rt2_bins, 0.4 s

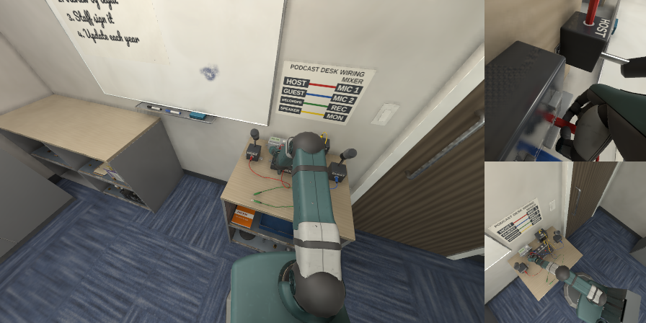R 778 -89 64, 63 -63 -45, 71 71 0, 1, tips 14 36 105, 18 57 109, 6 45 63. Base. Camera 17 171 790, 68 -1 -74, -2 -100 0

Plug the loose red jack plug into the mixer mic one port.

0 128 128 129 128 128 128 255 128 128 128 128 128 128 128 128 128 128 128 128
